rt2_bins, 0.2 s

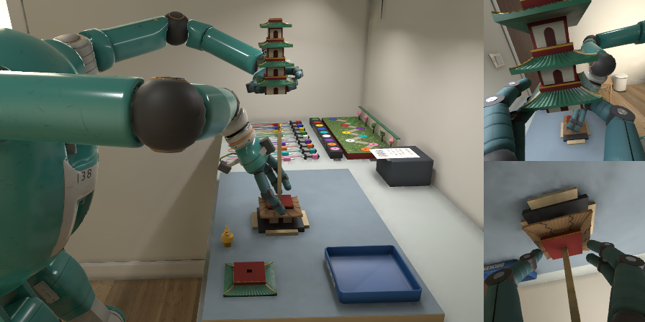R 548 -19 82, 50 1 -86, 16 98 11, 67, tips 0 -43 146, 12 42 147, -12 42 147. L 548 125 293, -1 -100 -4, -98 1 -21, 56, tips 0 29 145, 12 -58 147, -12 -29 148. Base. Camera 459 -795 464, 1 93 -36, 100 -2 -3

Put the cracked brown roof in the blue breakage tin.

0 128 128 127 128 128 128 118 128 128 128 128 128 128 128 128 128 128 128 128 128 128 128 173 128 128 128 128 128 128 128 128 128 128 128 128
